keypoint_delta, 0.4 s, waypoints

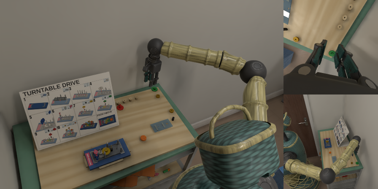R 125 910 1011, -1 100 -1, -58 0 81, 34. Camera 1059, 6 71 70, 100 -8 0

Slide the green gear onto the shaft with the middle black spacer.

R525551557493501494506500511
